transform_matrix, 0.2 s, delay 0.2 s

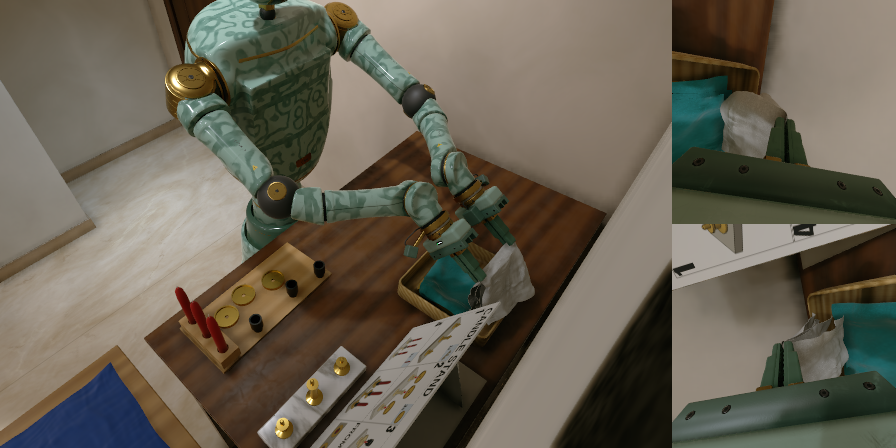R 741 -58 171, 84 0 -55, -55 3 -84, 3. L 742 75 172, 83 1 -55, 55 0 83, 2. Base. Camera 897 -651 897, -48 50 -72, 74 67 -2
right matrix: -0.011 -0.548 0.836 0.741 -1.000 0.026 0.005 -0.058 -0.024 -0.836 -0.548 0.171; gripper: 0.003
left matrix: -0.012 0.551 0.835 0.742 1.000 0.003 0.013 0.075 0.005 0.835 -0.551 0.172; gripper: 0.002
base: 0.000 0.000 0.000

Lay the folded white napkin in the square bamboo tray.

right matrix: -0.015 -0.652 0.758 0.706 -1.000 0.023 0.000 -0.060 -0.018 -0.758 -0.652 0.144; gripper: 0.002
left matrix: -0.017 0.650 0.760 0.707 1.000 0.004 0.019 0.076 0.009 0.760 -0.650 0.146; gripper: 0.003
